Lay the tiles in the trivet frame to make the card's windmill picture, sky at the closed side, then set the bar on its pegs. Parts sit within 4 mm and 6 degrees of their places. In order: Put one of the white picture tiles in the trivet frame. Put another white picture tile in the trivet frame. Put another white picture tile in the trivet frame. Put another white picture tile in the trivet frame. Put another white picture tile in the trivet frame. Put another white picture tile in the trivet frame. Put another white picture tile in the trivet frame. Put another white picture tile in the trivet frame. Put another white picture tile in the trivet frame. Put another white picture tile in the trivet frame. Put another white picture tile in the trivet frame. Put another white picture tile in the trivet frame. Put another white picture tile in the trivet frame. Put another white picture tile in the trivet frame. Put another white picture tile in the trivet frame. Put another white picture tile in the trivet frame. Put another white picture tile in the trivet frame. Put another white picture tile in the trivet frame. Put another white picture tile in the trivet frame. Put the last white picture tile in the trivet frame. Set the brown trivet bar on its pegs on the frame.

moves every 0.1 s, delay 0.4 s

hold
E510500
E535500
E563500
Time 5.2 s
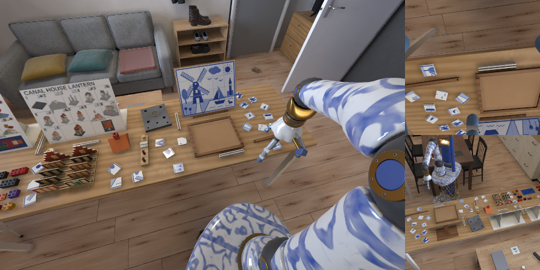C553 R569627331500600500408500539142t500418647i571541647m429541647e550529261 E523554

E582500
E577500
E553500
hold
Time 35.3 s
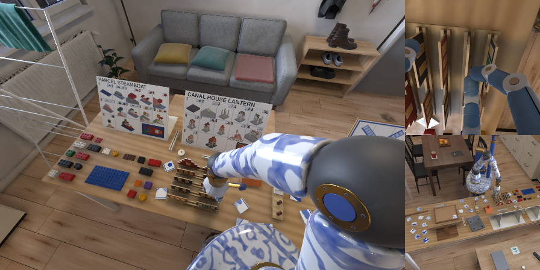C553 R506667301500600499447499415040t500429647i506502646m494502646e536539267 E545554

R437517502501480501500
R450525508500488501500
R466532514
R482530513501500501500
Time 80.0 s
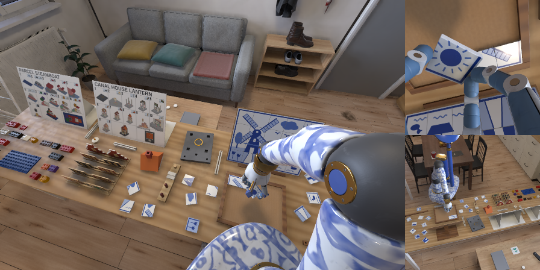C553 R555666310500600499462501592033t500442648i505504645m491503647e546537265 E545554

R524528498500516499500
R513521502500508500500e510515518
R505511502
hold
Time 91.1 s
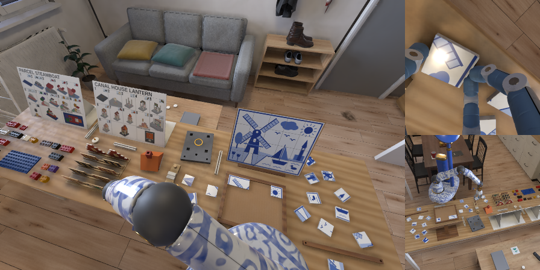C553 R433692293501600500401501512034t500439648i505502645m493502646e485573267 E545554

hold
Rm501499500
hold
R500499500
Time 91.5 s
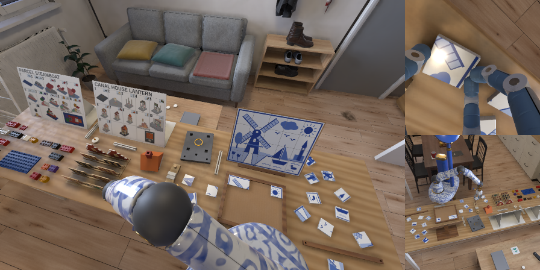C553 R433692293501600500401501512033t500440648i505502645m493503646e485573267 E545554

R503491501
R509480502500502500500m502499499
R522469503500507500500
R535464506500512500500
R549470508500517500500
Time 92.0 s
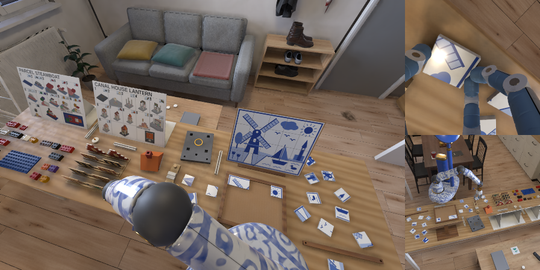C553 R434692293501600500401501512033t500441648i505503645m492503647e485573266 E545554

R559481510500521500500
R563489511499523499500
R565492511499524499500
R565495511500526499500
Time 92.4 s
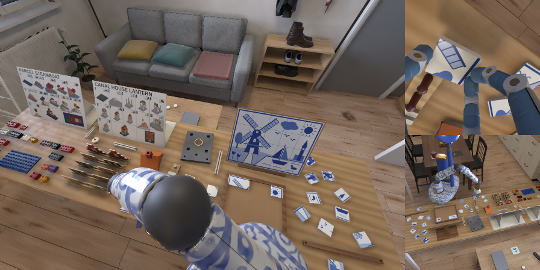C553 R448678295500600500404500528032t500442649i505504645m491503647e496557265 E545554

R565497511500527499500
R564498511499527500500e524488500
R564499511499528500500e524490501
R565499511500528499500e525492504
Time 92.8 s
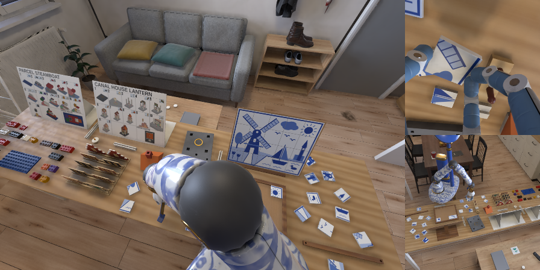C553 R475674299500600500420500559032t500442649i505504645m491503647e510547264 E545554

R565500511500528499500e525493507
R564501511500528499500
R564501511500527499500
R565502511500526499500
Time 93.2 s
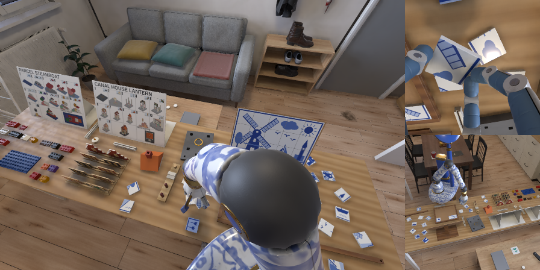C553 R502674304500600500450500587032t500443649i505504645m491503647e521542265 E545554

R565503511500525500500
R564505510500523500500
R562508510500520499500
R553513509500517499500
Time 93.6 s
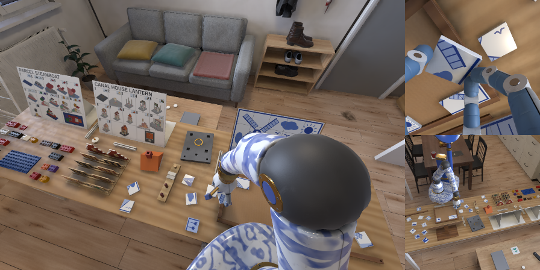C553 R526674308500600500484500599032t500443649i505504645m491503647e530541268 E545554

R542518508500513499500
R528520507500508499500
R515517506500504499500
R506510503
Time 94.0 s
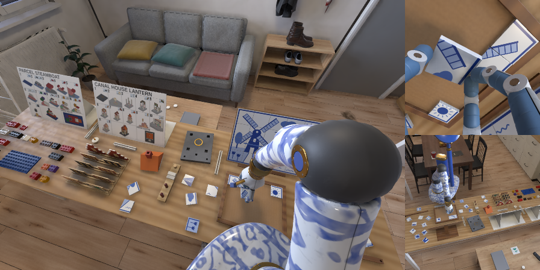C553 R555678312499600499519501598032t500443649i505504645m491503647e545543276 E545554

hold
hold
hold
hold
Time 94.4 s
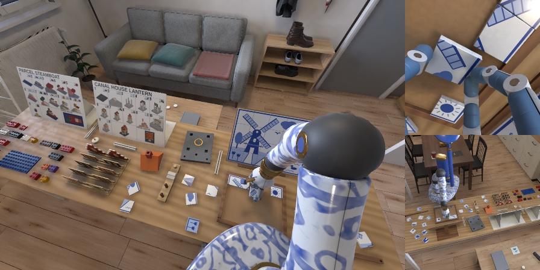C553 R564685314500600499527501596032t500443649i505504645m491503647e550549283 E545554

R499497501502499495500
R498496502504498491500
R497498502504498490500
R498501501503499492500
R500505503502500495500
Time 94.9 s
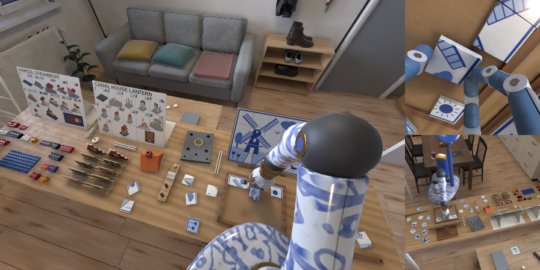C553 R564685315500600499527501596032t500443649i505504645m491503647e550549283 E545554

R501507505
R501506505
R500505503
R498503501
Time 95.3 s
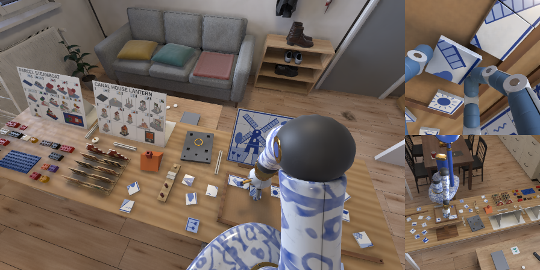C553 R563684315512599504524493597032t500443649i505504645m491503647e539549282 E545554

R497502501
R498502500
R499503500
R500503500t500502500
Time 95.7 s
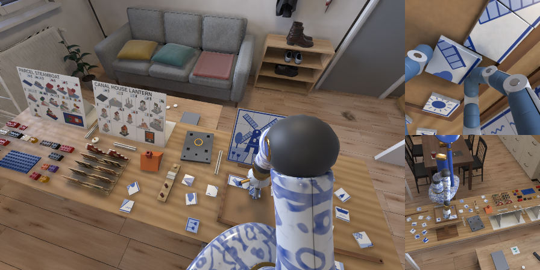C553 R564687317514599505524491597032t500443649i505504645m491503647e538551285 E545554

R500503500
hold
hold
R500500500500500500500
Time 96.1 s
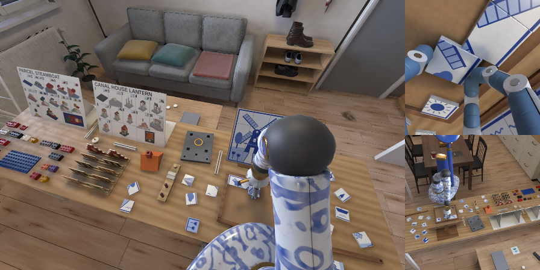C553 R563688318514599505524492597032t500443648i505504645m491503647e537552285 E545554

Rt500501501
Rt500501500
Rt500502500
hold
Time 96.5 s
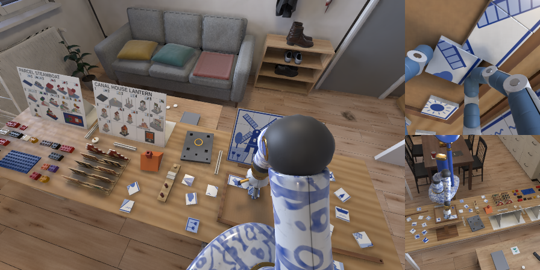C553 R563688318514599504524493597032t500443648i505504645m491503647e538552285 E545554

Rt500494499m505499498
hold
Rt500494499
Rt500494499m505499498
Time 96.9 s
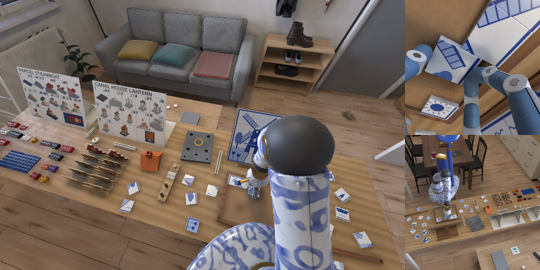C553 R563688317514599504524493597033t500442648i505503645m491503647e537552285 E545554

hold
hold
Rt500498500
Rt500498500
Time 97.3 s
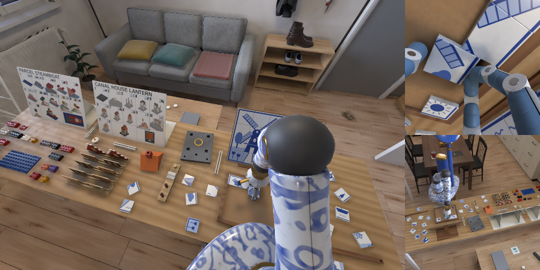C553 R563688317514599504524493597036t500436647i505502645m492503647e538552285 E545554

hold
Rt500498500
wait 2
R502499500502499507500
R504497500505499512500
R506494503507499509500
R504493506508499502500
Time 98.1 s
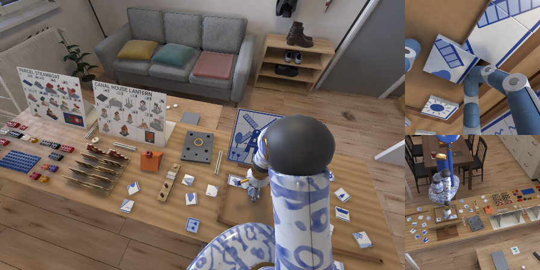C553 R563688317514599504524493597040t500429647i505502645m493502647e538552285 E545554

R503495510
R504498513502500500500
R503500514
R502500512
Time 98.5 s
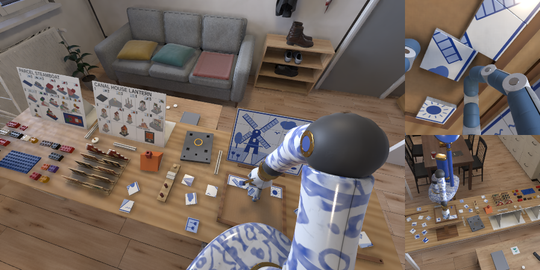C553 R564687319503599512524488596040t500429647i505502645m493502647e551549283 E545554

R502500509t500499500
R502500507
Rt500499500
hold
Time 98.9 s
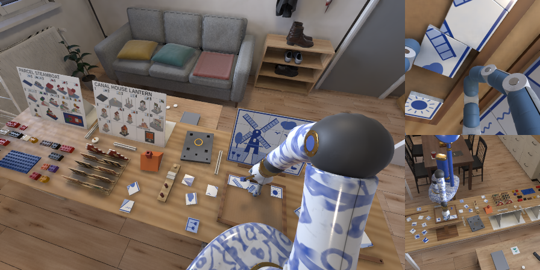C553 R565686324504599515524485596040t500429647i505502645m493502647e553549284 E545554

hold
R499499497t500501500
R497498494
R489494493500503500500t500501500
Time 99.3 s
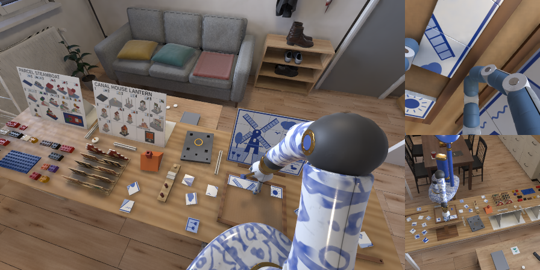C553 R566686326504599515524485596041t500427647i505502645m493502647e553550284 E545554

R479490493499508500500t500501500
R463489492498515501500
R450490489497523502500
R441493487497530502500
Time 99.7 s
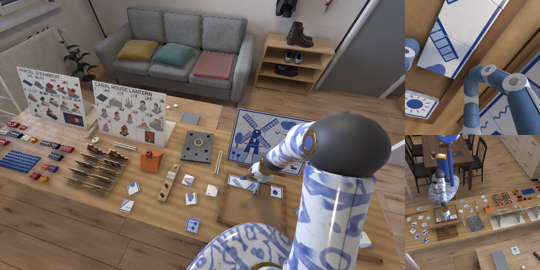C553 R565685325504599515524485596041t500428647i505502645m493502647e553549283 E545554

R437496486496534502500
R436499486496537503500
R436500486497538504500
R436501485498536505500
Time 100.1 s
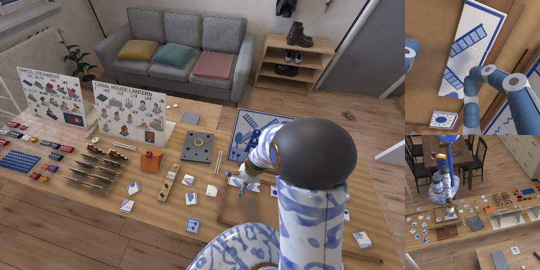C553 R548681321505599511549488586040t500429647i505502645m493502647e537546279 E545554

R438503485498534505500
R444506487499528504500
R453508489499521503500
R469512492500513503500e482511494
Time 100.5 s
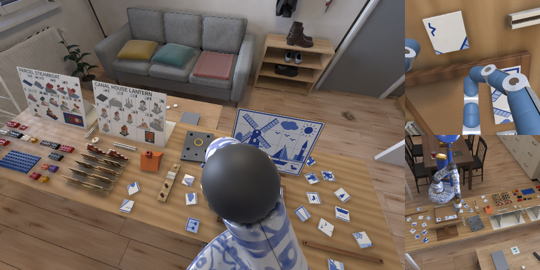C553 R521680315504600503587495549040t500429647i505502645m493502647e513549271 E545554

R483514496500507502500
R493509498
hold
hold
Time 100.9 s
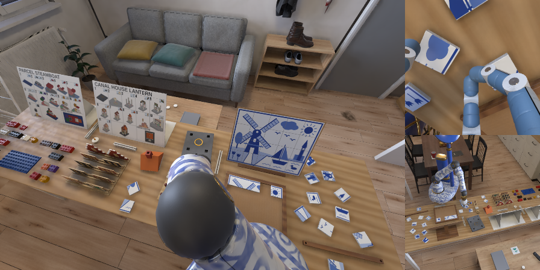C553 R499683310500600500599499514040t500429647i505502645m493502647e499553263 E545554

hold
hold
hold
Ri501502500m499503500
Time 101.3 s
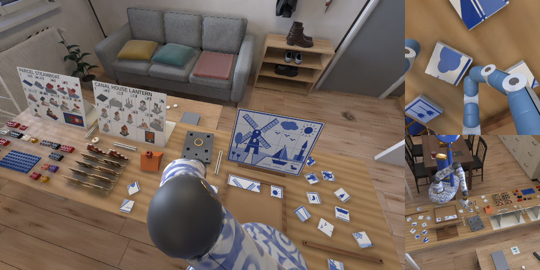C553 R496687309499600501600501510040t500429647i505502645m493502647e496557263 E545554

hold
Ri502502500
Ri502502501m499502500
Ri503502501m498501500
Ri503502501
hold
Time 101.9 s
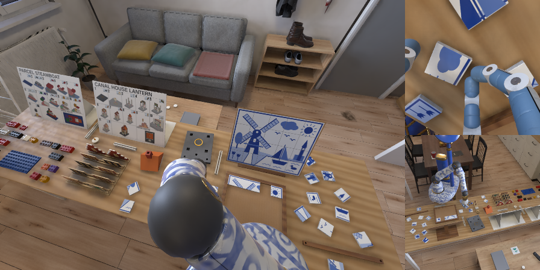C553 R496687309499600501600501510043t500429647i507503645m491505647e496556263 E545554

hold
hold
Ri498499500m502499500
hold
hold
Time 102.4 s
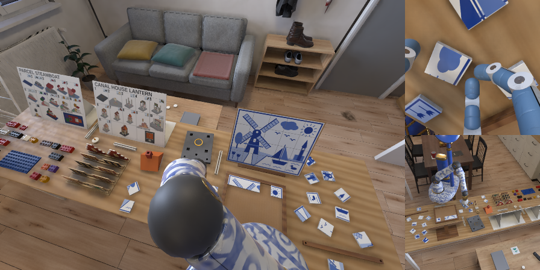C553 R496687309499600501600501510047t500429647i510506646m490506647e496556263 E545554

Ri498499500m502499500
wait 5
Ri496498498m504498498
hold
Ri496498498m504498498
Ri496498498m504498498
hold
hold
Ri496499498m504499498
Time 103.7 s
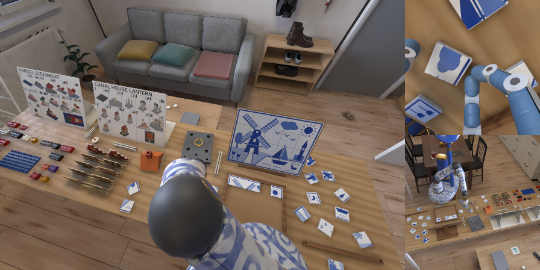C553 R496687309499600501600501510040t500429647i506502646m493502646e496556263 E545554

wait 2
R502503494
R504505488500499500500i495499498
R504506488
R503506492
R502508496i496499498
R501510498
R500508499
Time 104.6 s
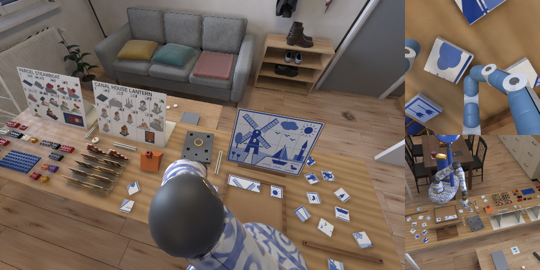C553 R497688306499600501599501511040t500429647i506502646m493502646e497556263 E545554

R500505500
hold
Rm505500498
Rm505500498
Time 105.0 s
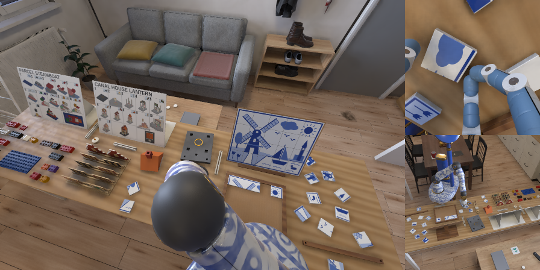C553 R497692304499600501599501511040t500429647i506501646m493502646e497558265 E545554

hold
Rt500507501
hold
Rt500507501
Rt500507501
Rt500507501
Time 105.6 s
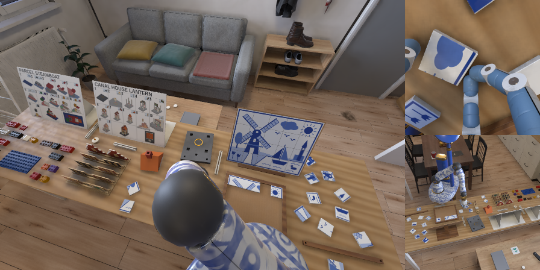C553 R497692304499600501599501511040t500429647i506501645m493501646e497558266 E545554

Rt500507501
Rt500507500
Rt500507500
hold
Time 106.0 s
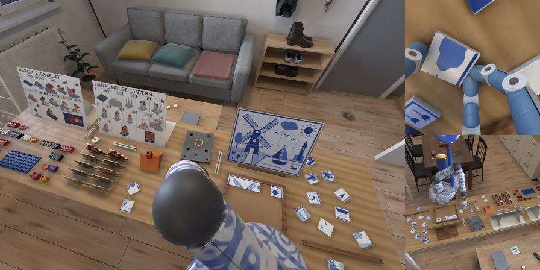C553 R497692304499600501599501511034t500438648i506501646m494502646e497558266 E545554

hold
R504491500500499500500
R511481501500498500500i496498498
R527476502500492500500
R543477503500484499500i496498498
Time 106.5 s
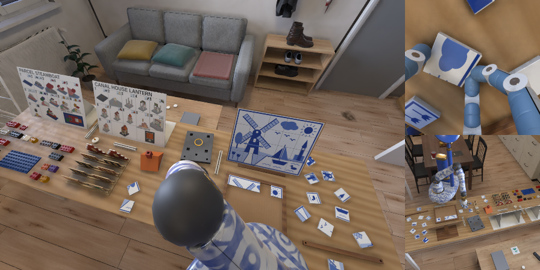C553 R497692304499600501599501511033t500441648i506503646m494503646e497558266 E545554

R555482504499477499500
R561489504499473499500
R564495505500471500500
R564498505500469500500
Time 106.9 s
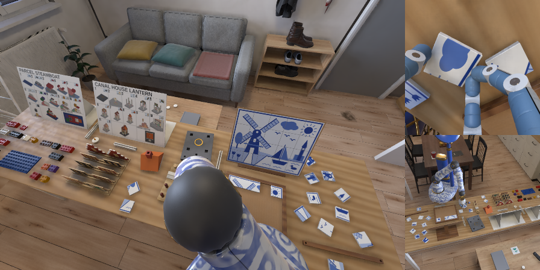C553 R505685305499600501598501519033t500441648i506503646m494504646e502552264 E545554

R564499505500468499500
R564500505500468499500e542499515
R564501505500470499500e542502513
R562502505500472499500
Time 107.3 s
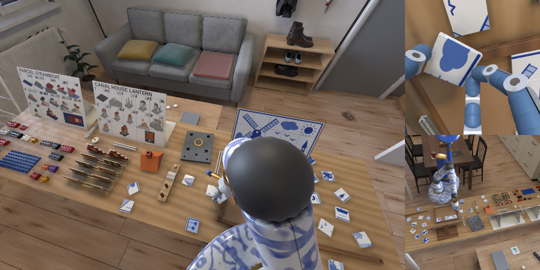C553 R534680307499600500579501561033t500441648i506504646m494504646e526544272 E545554

R556503504500477499500
R547505504500483499500
R532510504500490499500
R518512505500495499500
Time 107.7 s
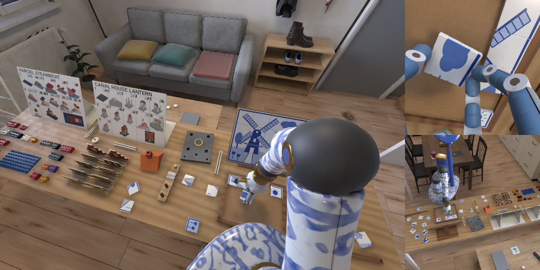C553 R561681309499600500545500589033t500441648i506504646m494504646e545544278 E545554

R507508504
hold
hold
hold
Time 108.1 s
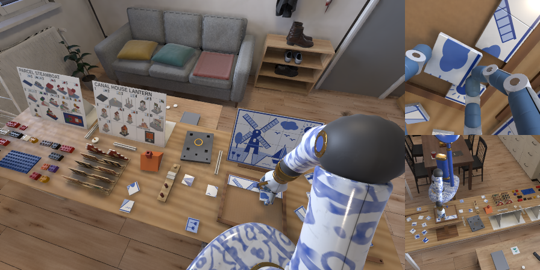C553 R575684310499600500529500596033t500441648i506504646m494504646e555547281 E545554

hold
R500500502499500496500
R501501505499500491500
R499503507498500490500
R499504507498500491500
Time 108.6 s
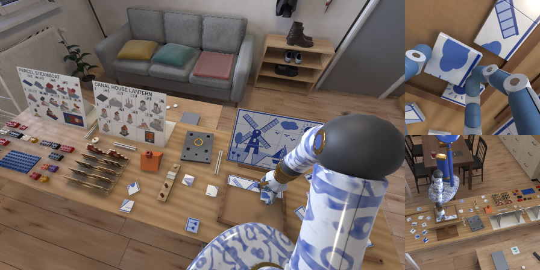C553 R576685311500600500528500596033t500441648i506504646m494504646e557549282 E545554

R499505505
R498504503500500498500
R498502502
R497501501
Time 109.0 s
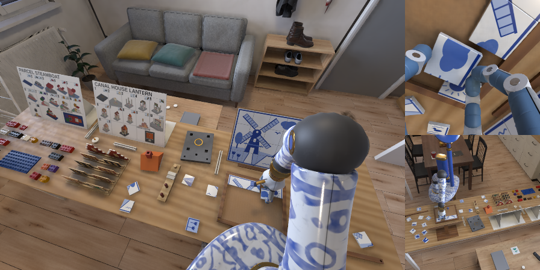C553 R577686313511599497528499596033t500441648i506504646m494504646e548551285 E545554

R499502500501500504500
R501502499502500508500
R503503499503500510500
R504504499503500510500i497498498
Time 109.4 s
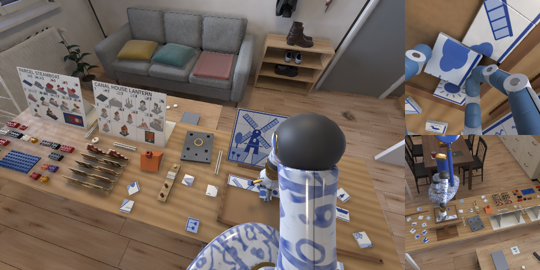C553 R576688314514599497528499596033t500441648i506504646m494504646e543553287 E545554

R503503499502499507500
Ri497499499
R500502500m502499499
hold
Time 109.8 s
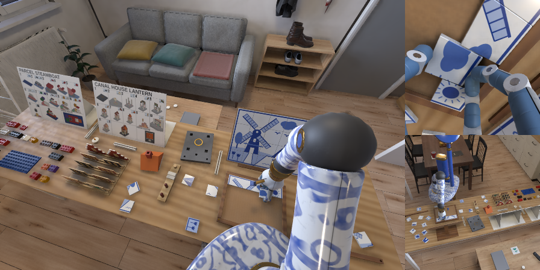C553 R576689314502600501529499596032t500442648i506503646m494503646e557552286 E545554

Rt500495499i496498498m501500499
Rt500494499
Rt500494499m502499499
Rt500494499
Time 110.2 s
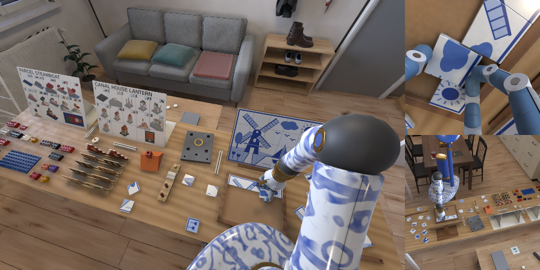C553 R576689314499600502528499596032t500442648i506503646m494503646e559552285 E545554

hold
hold
Rt500499500
hold
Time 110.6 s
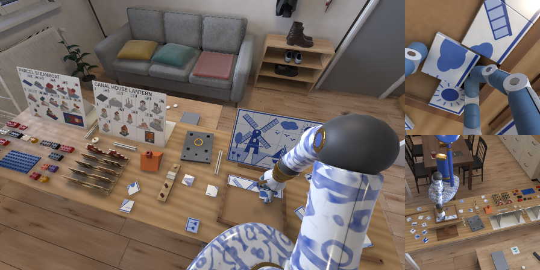C553 R576689314499600502528499596036t500436647i506503645m493503646e560552285 E545554

Rt500499500
hold
Rt500499500
hold
Rt500499500
hold
R500497500503501498500t500499500
R500494500507501497500
R501492502509500497500t500499500
R503492505508500497500t500499500
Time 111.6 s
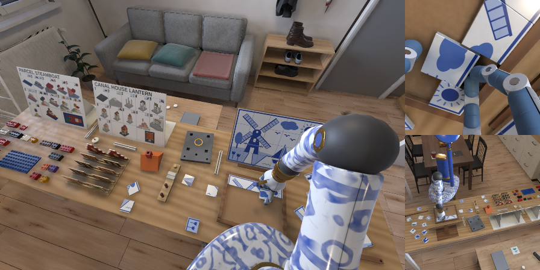C553 R576689314499600502528499596040t500431646i506502645m493503646e560552285 E545554

R503495510505500498500
R502498513
R503500514
R503500512
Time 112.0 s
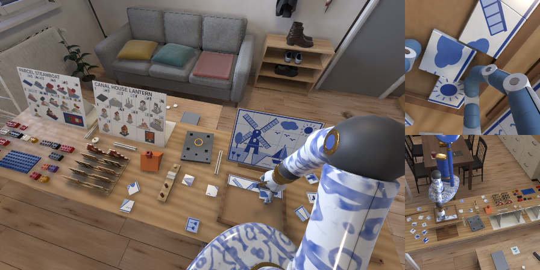C553 R577687315503599511528488595040t500430646i506502645m493503646e561549282 E545554

R502499509
R501499506t500499500
R500500503
hold
